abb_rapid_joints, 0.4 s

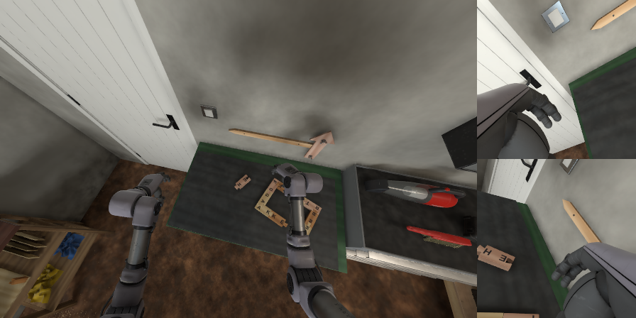R joints 6 -3 100 13 -73 -27, 502 -207 1081, 0 0 -100, 90 44 0, 66, tips 15 6 125, 24 87 126, 5 87 126, -11 40 66, -27 38 59. L joints -8 17 122 12 -76 10, 430 330 1150, 0 0 -100, -100 0 0, 66, tips 15 -7 124, 24 -87 125, 5 -87 126, -11 -40 66, -27 -38 59. Torso joints 753. Base. Head 0 63. Camera 223 0 1846, 45 0 -89, 0 -100 0
T_ROB_R: MoveAbsJ [5.8,-3.1,100.3,13.0,-72.8,-27.0], vmax, fine, tool0;
T_ROB_R: g_MoveTo 66.0;
T_ROB_R: Set_thumb [14.9,5.9,124.9];
T_ROB_R: Set_index [24.1,87.0,125.7];
T_ROB_R: Set_middle [5.0,86.9,125.5];
T_ROB_R: Set_ring [-11.3,40.3,66.0];
T_ROB_R: Set_little [-27.0,37.6,59.1];
T_ROB_L: MoveAbsJ [-8.3,17.2,122.5,12.3,-76.0,9.5], vmax, fine, tool0;
T_ROB_L: g_MoveTo 65.6;
T_ROB_L: Set_thumb [15.1,-6.6,124.2];
T_ROB_L: Set_index [24.2,-87.1,125.4];
T_ROB_L: Set_middle [5.0,-87.3,125.6];
T_ROB_L: Set_ring [-11.3,-39.9,65.6];
T_ROB_L: Set_little [-27.0,-37.6,59.2];
Set_torso [753.1];
Set_base [0.0,0.0,0.0];
Set_head [-0.1,63.0];

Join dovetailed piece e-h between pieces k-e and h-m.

T_ROB_R: MoveAbsJ [5.7,-3.0,100.4,13.2,-72.6,-26.9], vmax, fine, tool0;
T_ROB_R: g_MoveTo 66.1;
T_ROB_R: Set_thumb [15.0,5.9,124.9];
T_ROB_R: Set_index [24.4,87.7,125.7];
T_ROB_R: Set_middle [5.0,86.5,125.5];
T_ROB_R: Set_ring [-11.4,40.3,65.8];
T_ROB_R: Set_little [-27.3,37.7,59.0];
T_ROB_L: MoveAbsJ [-8.2,16.8,122.4,11.9,-76.2,9.3], vmax, fine, tool0;
T_ROB_L: g_MoveTo 65.8;
T_ROB_L: Set_thumb [15.3,-7.0,124.2];
T_ROB_L: Set_index [24.3,-87.3,125.4];
T_ROB_L: Set_middle [5.0,-87.5,125.6];
T_ROB_L: Set_ring [-11.4,-39.9,65.7];
T_ROB_L: Set_little [-27.2,-37.6,59.1];
Set_base [11.3,21.8,10.3];
